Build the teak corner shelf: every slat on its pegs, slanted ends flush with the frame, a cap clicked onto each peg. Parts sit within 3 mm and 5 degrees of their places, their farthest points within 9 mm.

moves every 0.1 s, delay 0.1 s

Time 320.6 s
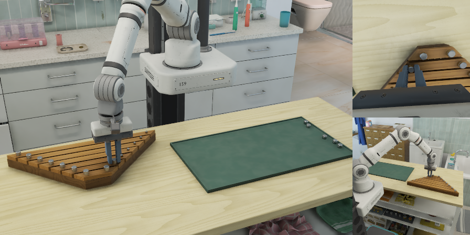C526 R456670521499600500406499465014e480552589

R500500500500500500500
hold
hold
hold
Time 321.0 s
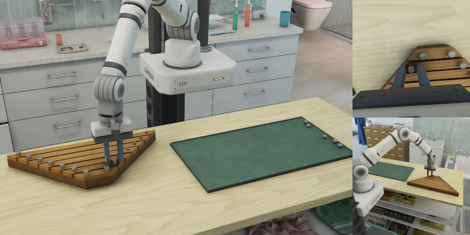C526 R456670521499600500406500465026e480553589

R502495501
R505487502
R514481507
R527479513
R540481518
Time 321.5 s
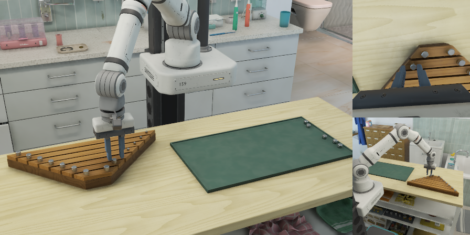C526 R458666522499600500406499465026e482549591

R548483522
R552487524
R553490524
R553492524
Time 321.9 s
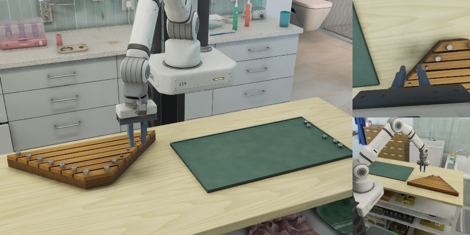C526 R476660530499600500406499465026e492538597

R553494524
R553495525
R553496525
R553496525
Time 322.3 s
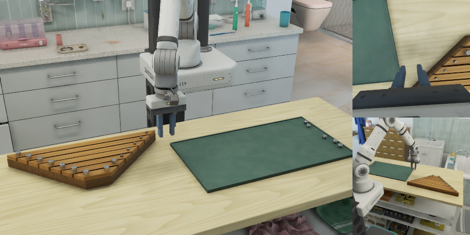C526 R497657539499600500406499465026e503530603

R553496524
R553497524
R553498524
R553499524
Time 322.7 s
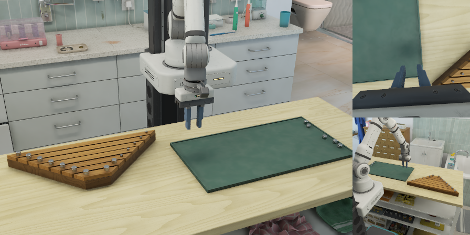C526 R518656549499600500406499465026e514525609

R553500524
R553500525
R553500525
R553501525
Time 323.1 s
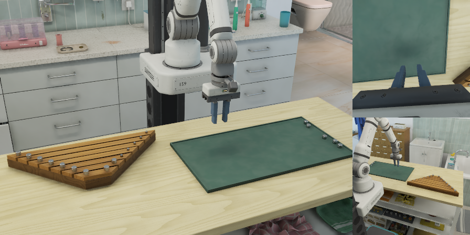C526 R539655558499600499406499465026e525523614

R553502524
R553503524
R553503524
R553504524
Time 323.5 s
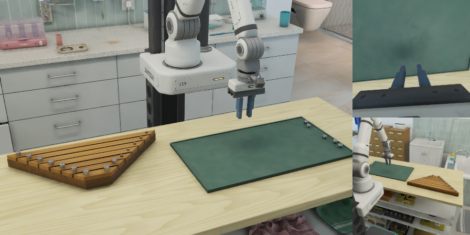C526 R561656568499600499406499465026e536522618

R553504524
R553505524
R553506524
R553508524
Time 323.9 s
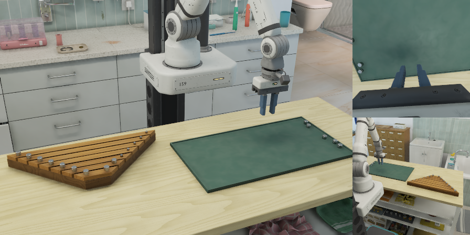C526 R582658577499600499406499465026e547525622

R553509524
R552511524
R552512523501500499500
R549516522
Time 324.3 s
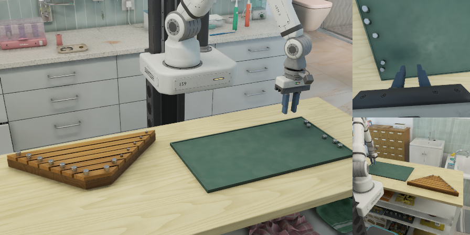C526 R603662587499600499406499465026e560530626

R543519520
R532521515
R520519509
R509514504
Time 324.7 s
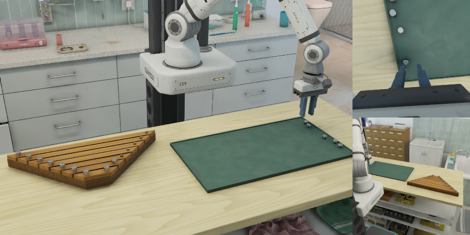C526 R621669595499600500406499465026e571538628

R503507501
hold
hold
hold
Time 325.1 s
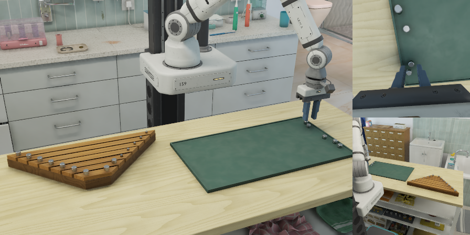C526 R623673596500600500406500465026e574541627

hold
R500506501
R500512501
R500516501
R500515500
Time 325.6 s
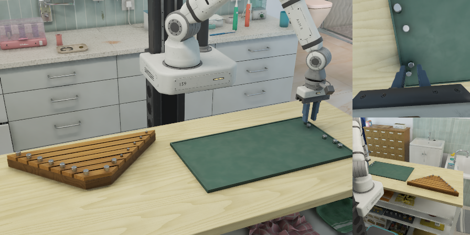C526 R623675596500600500406500465026e575542627

R500511500
R500507500
hold
R500501500
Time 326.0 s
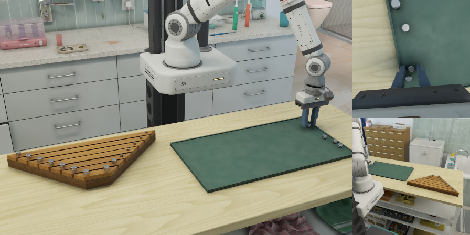C526 R623680596500600500406500465026e577545626

R500500500
hold
hold
R499500500500500500474
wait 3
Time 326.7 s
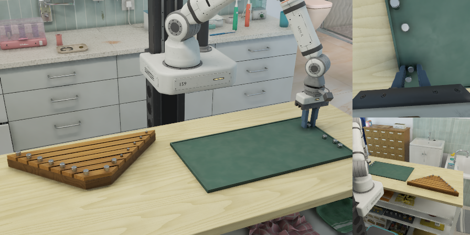C526 R623680596500600500406500465024e577545626

hold
hold
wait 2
R499490500
R495481498
